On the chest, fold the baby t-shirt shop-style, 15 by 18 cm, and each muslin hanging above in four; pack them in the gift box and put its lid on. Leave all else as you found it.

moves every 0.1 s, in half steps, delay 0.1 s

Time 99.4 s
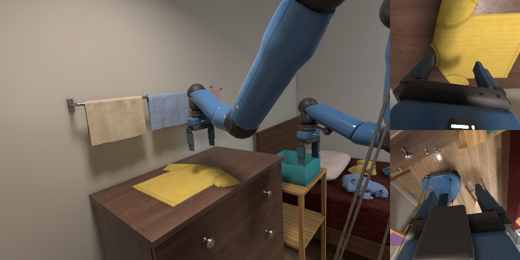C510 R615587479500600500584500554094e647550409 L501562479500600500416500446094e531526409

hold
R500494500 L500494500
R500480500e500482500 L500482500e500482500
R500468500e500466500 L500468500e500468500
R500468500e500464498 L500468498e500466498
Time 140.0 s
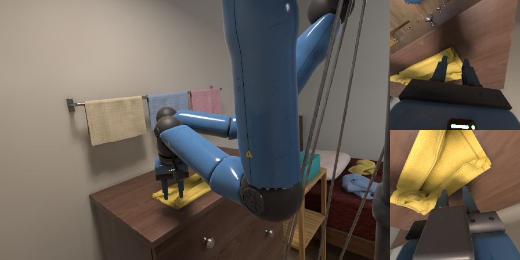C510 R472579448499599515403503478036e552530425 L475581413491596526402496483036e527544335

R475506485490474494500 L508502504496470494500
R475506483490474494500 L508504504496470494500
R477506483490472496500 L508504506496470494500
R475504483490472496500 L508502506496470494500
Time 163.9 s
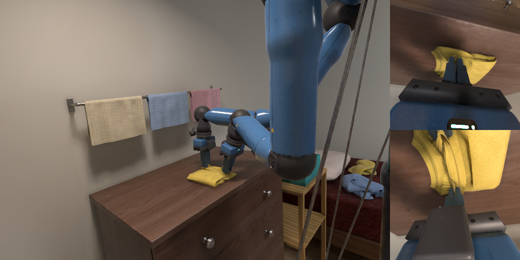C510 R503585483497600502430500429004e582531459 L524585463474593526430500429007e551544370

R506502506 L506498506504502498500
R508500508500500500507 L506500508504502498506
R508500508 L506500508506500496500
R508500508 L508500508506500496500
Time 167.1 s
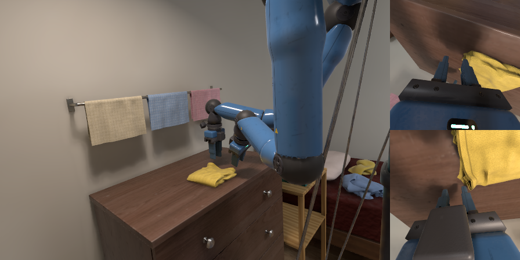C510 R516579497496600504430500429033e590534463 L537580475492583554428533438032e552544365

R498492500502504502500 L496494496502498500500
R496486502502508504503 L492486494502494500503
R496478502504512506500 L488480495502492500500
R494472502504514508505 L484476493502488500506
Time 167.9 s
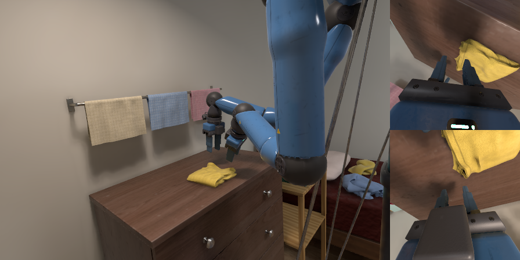C510 R514570498489599511418497443038e590535462 L531571472485582556438536430040e552544363

R488458501505524512500 L467462488504480496500
R490458502505522512500 L465462486506480496500
R488456503505522512500 L461458486506480498500
R486454499505524514500 L457456484506478498500
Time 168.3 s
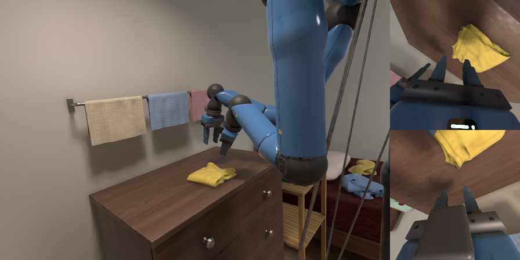C510 R511560499482597517410491458041e590535461 L523563469479580556451541423040e552544363

R484450497505526516500 L449450482508474496500
R482446497503528516500 L439446481508472496500
R480442495503530516500 L433442479510470494500
R480442495503530518500 L429440477510470494500
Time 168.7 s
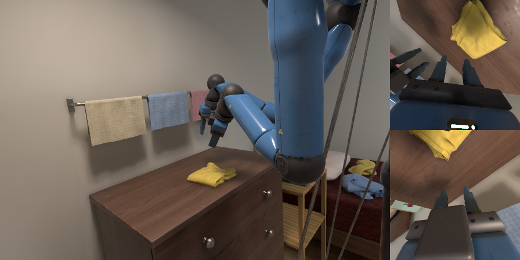C510 R507549498475594524405481477041e588534460 L511551464471578556468547418040e552544365

R478442493501530520500 L425436478512470493500
R478442493501530520500 L425436478512470493500
R480442491501528518500 L425438480512470493500
R480444491499526518500 L429442481514470493500
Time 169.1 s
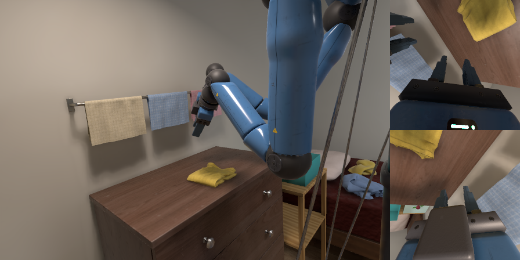C510 R503536496468589532406467499041e583532459 L495537459462575555490556418040e549544372

R480446491499526520500 L433444483514472493500
R480450491499524520500 L439446487512476493500
R480452493499524518500 L443448489512478493500
R480452491497524518500 L445450491514478491500
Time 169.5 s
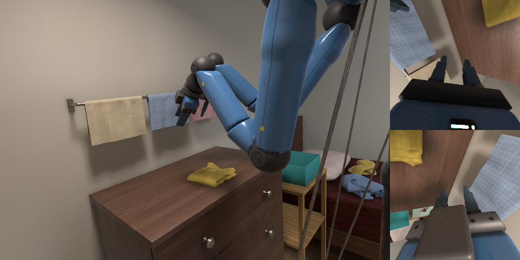C510 R498524494462584538413453517041e578529458 L480525455455571554510564424040e542543381

R479450489497524520500 L446450493514476489500
R477452487497524520500 L444448493514476489500
R477452489497522520500 L446448493514478491500
R477452489497522520500 L446448493514480491500
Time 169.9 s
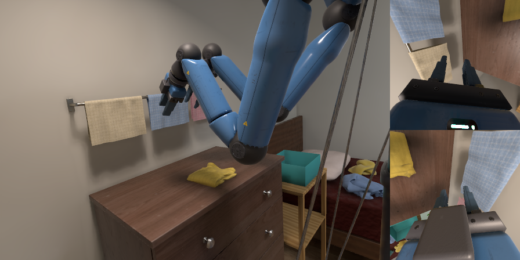C510 R493513492457579543426442534041e573525457 L468514454451569554528570434040e531539390

R479454487495520520500 L450452494514480491500
R481458489495518518500 L456456494514482491500
R484464491497516516500 L462462496512484491500
R486470491499514514500 L468468498510486494500
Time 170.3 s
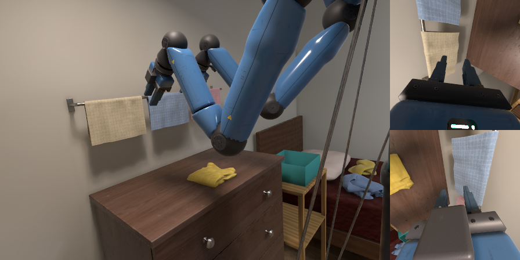C510 R489504489452574547442433546041e568522455 L457504452448567553541574447040e519534395

R490480494498510510500 L478478499506492496500
R496488496498506506500 L486486499504496498500
R498494498 L494492498
L500498500500498500500
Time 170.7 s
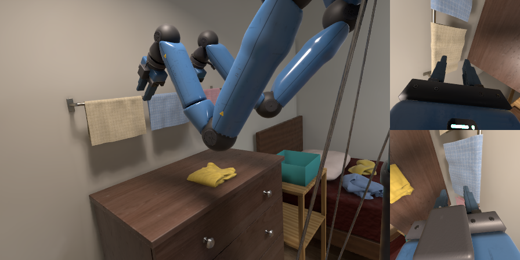C510 R487500488451572549449430551041e566520453 L452499452448566553547575453040e513531398

hold
hold
B500501500
B500507500
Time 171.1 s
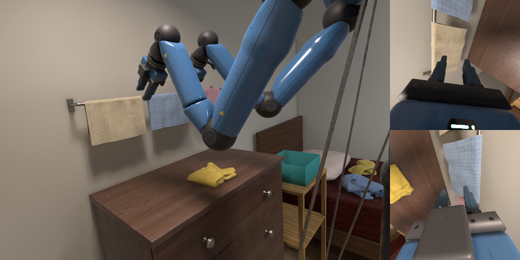C510 R487500488451572549449430551041e566520453 L452499452447567553547575453040e513531398

B499516500
B498527500
B497536500
B497543500
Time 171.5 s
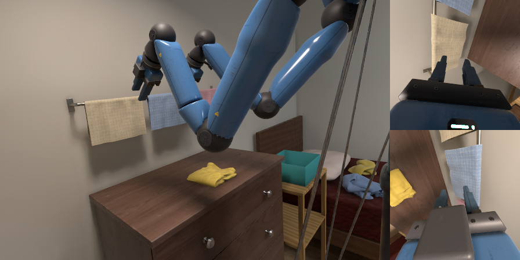C510 R482500483450572549450430551041e561520448 L448499447447567552547575453040e509531393

B497545501
B497544500
B497541500
B498535500
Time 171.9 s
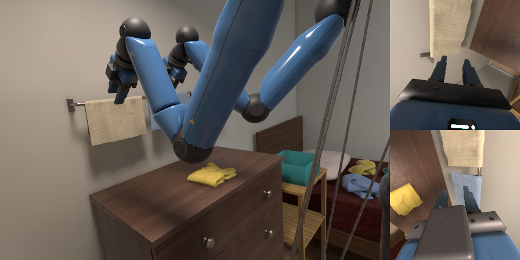C510 R467500466451572550449430551041e548520433 L433500429447567553547575453040e496531378

B499525500
R506498506 B499514500
hold
hold
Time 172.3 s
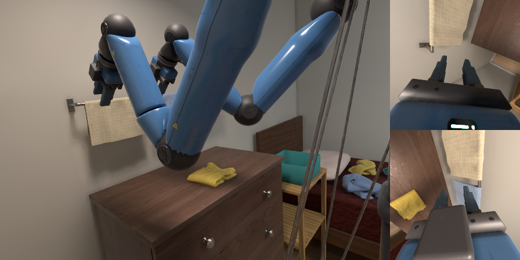C510 R461500458451572550449430551041e541520425 L426500422447567553547575453040e489531369

hold
hold
hold
hold
